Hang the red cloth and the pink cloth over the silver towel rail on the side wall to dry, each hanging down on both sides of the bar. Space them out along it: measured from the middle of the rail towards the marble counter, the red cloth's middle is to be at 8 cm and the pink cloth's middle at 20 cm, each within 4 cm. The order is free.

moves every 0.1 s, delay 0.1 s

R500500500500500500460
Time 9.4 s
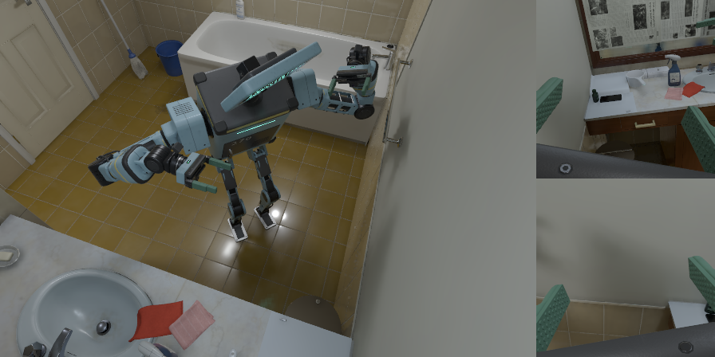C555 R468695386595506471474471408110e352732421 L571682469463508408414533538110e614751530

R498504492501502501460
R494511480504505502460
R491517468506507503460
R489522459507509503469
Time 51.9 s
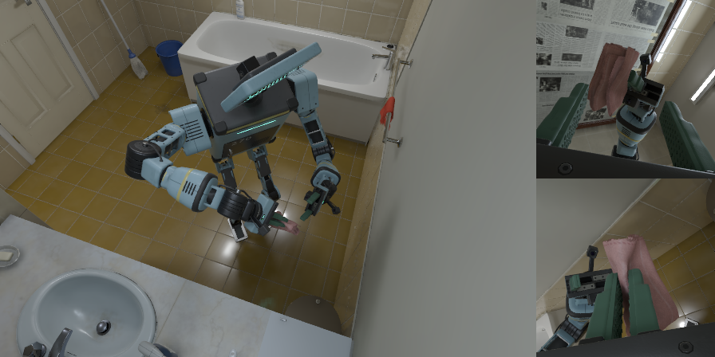C555 R516725364571570511454557432008e409681393 L535744385451450429528413542066e570796497

hold
hold
hold
hold
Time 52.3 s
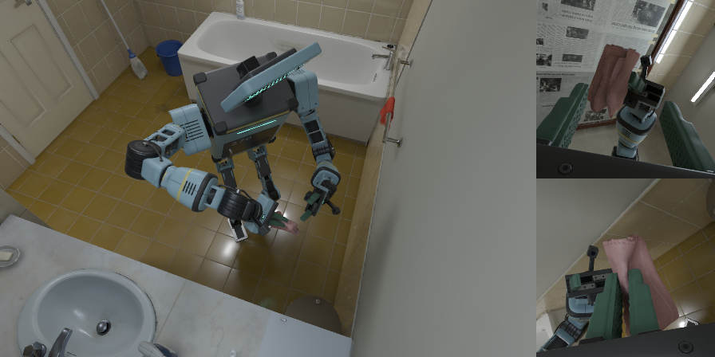C555 R516725364571570511454557432008e409681393 L535744385451450428528413541066e571796497

hold
hold
hold
L491496495498500503464
L481493490495500506500
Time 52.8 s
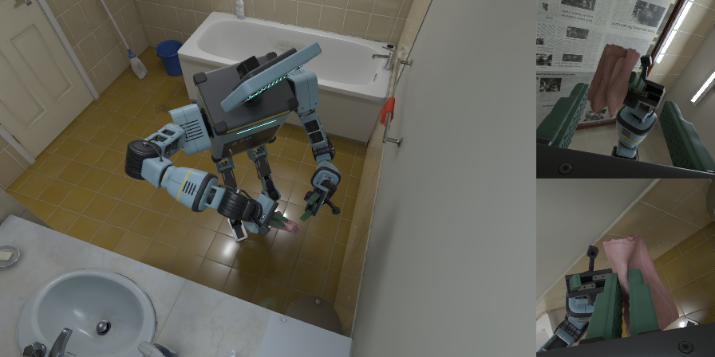C555 R516725364571570511454557432008e409681393 L534744384452449429529414542059e568796496

L474492487494499508500
L472491486493499509500
L474490487493500508500
L479493489495500507500
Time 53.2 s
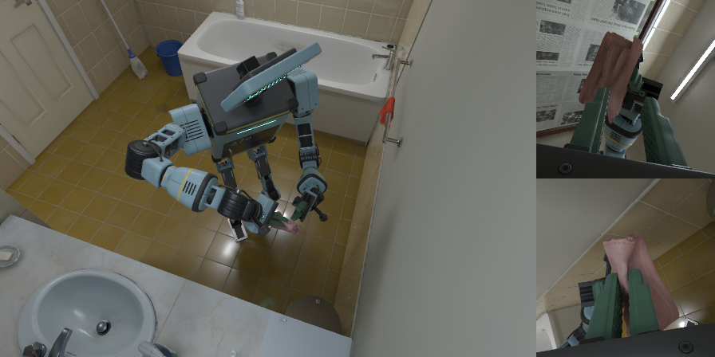C555 R516725364571570511454557432008e409681393 L523740378460436435539423551030e548799487

L488496494
hold
L501500500500500500500
L501500500
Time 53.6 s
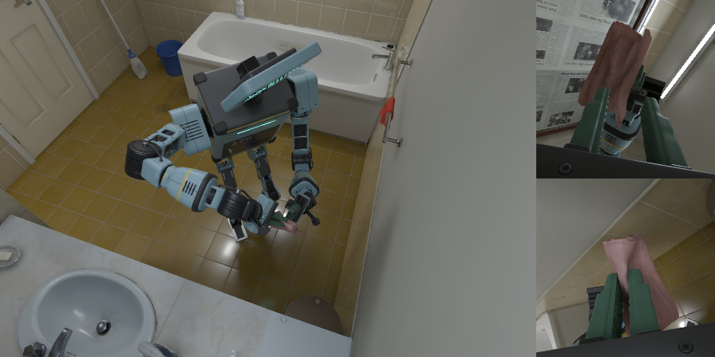C555 R516725364571570511454557432008e409681393 L520739377462433436542426552030e543799485

L500500500
hold
hold
L496493493
L491486485500500500470
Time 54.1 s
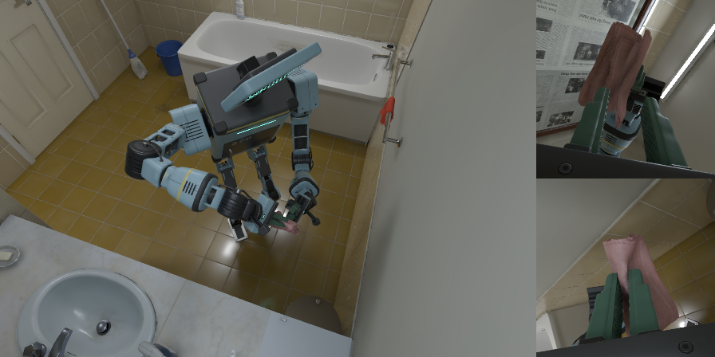C555 R516725364571570511454557432008e409681393 L519738376462433436542426552030e543798484

L489483482
L490485484
L494490491
L498496497
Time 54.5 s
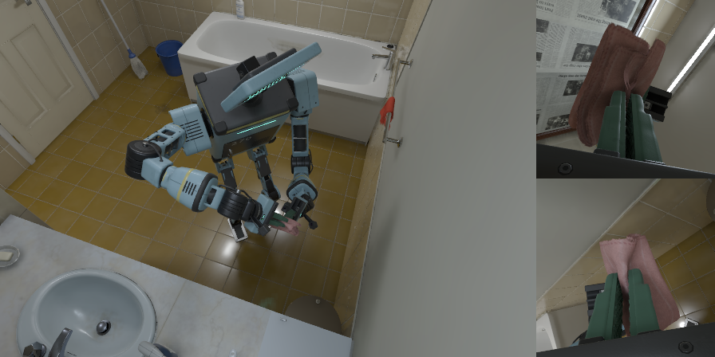C555 R516725364571570511454557432008e409681393 L515732369462433436542426552003e541795477

L500499500
hold
hold
hold
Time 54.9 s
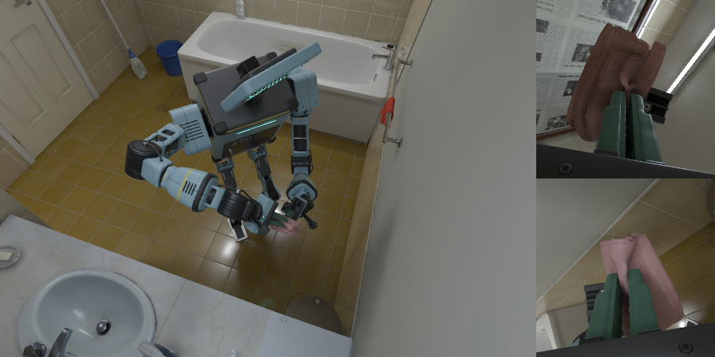C555 R516725364571570511454557432008e409681393 L515731369462433436542426552003e542795477

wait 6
R500500500500500500520
hold
hold
hold
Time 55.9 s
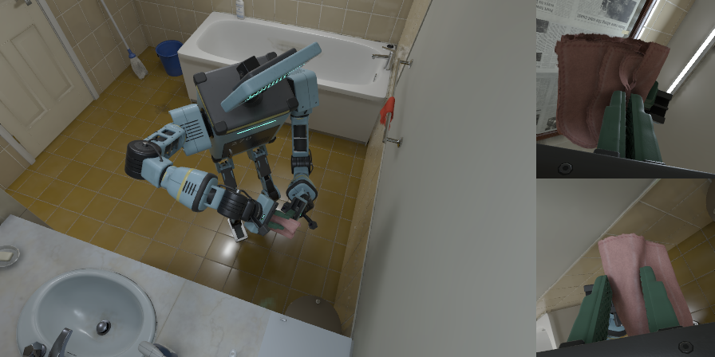C555 R516725364571570511454557432028e409681393 L515731369462433436542426552003e541795477

hold
hold
hold
hold
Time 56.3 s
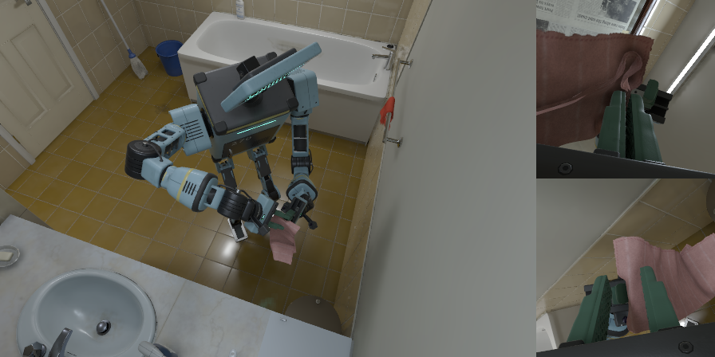C555 R516725364571570511454557432028e409681393 L515731369462433436542426552003e542795477

R498499499
R489492494
R480485489 L502499503499499500500
R473482487e481503503 L509496513496496498500
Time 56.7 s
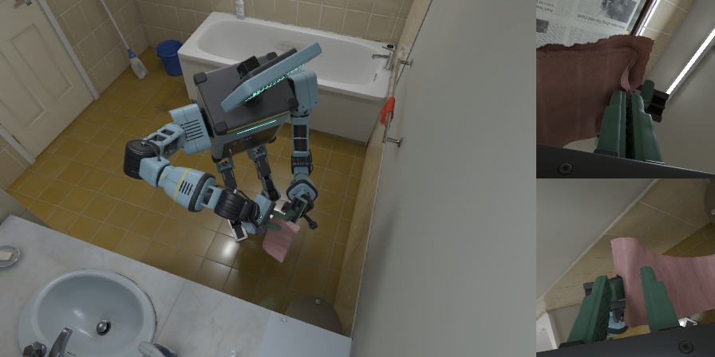C555 R511722362571570510454557432028e405681394 L516731370462433436541426553003e541795477

R468482486e479505503 L517492525493494496500
R464486485 L524489536490492494500
R462491487 L528487542489491492500
R465496489 L528484545489491491500
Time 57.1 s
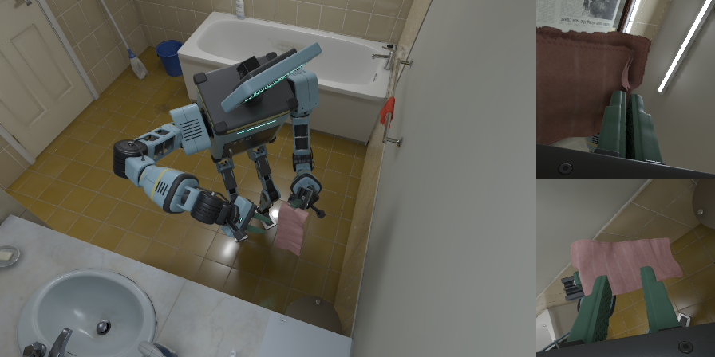C555 R495716356571569510454557432028e395684396 L525727384463429441528430566003e546799486

R472499492 L528483545490493491500
R485501496 L528482545492495490500
L528481544495496489500
R501500500 L527480543499498488500
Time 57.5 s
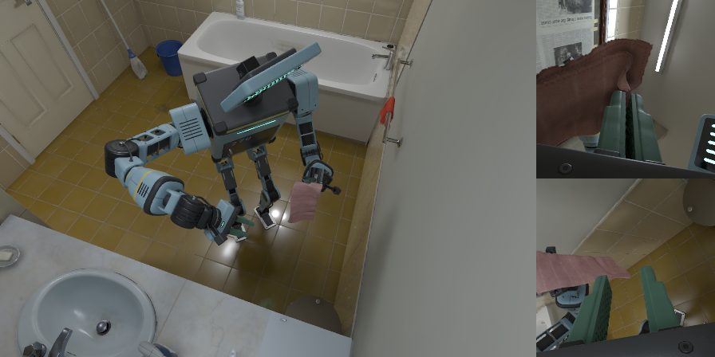C555 R488716353571569510454557432028e391685397 L537719404457428445511435575003e561800499

L525479541502500487500
L522478536506501487500
L519478532510501488500
R500500500 L516477528512501488500
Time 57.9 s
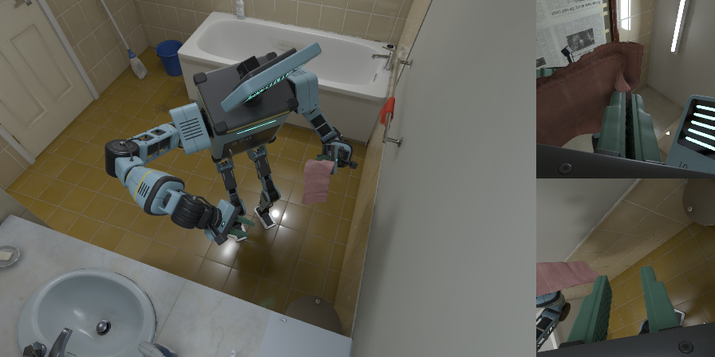C555 R488716353571570511454557432028e391685397 L548710420444443440499428569003e591786515

L514478523513501488500
L512479519514500488500
L511480517515499488500
L511479515515498488500
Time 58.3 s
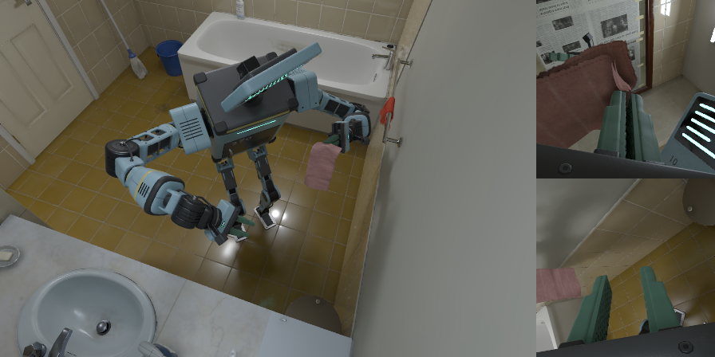C555 R488716353571570511454557432028e391685397 L553701429436468430484416552003e613754531

L511478513515498489500
L511479511515498490500
L512480511514497491500
L514478511513494491500
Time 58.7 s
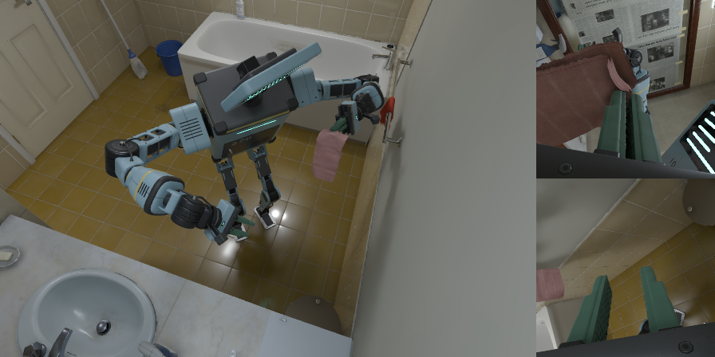C555 R488716353571570511454557432028e391685397 L558691434435495424469410532003e616727542

L517475513513492492500
L522472515511488494500
L525471517507484495500
L525474517502482498500
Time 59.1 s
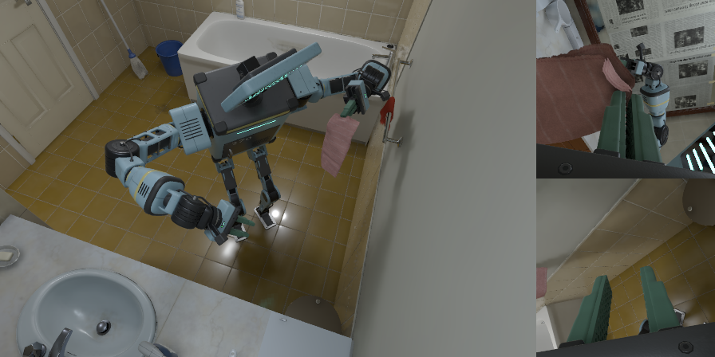C555 R488716353571570511454557432028e391685397 L567680441450514414456411511003e616720544

L523479515498482501500
L522483514497482503500
L520487513497482504500
L520489512498482506500
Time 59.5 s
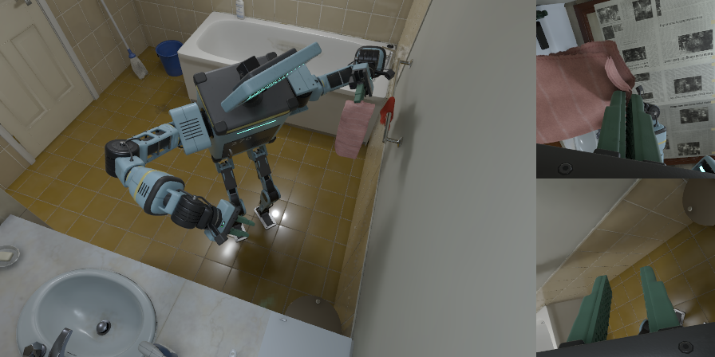C555 R488716353571570511454557432028e391685397 L577672447476510403457410502003e611716556

L520491512498482507500
L520492512498482507500
L518493512499483507500e485487520
L517495511500483508500e486486517
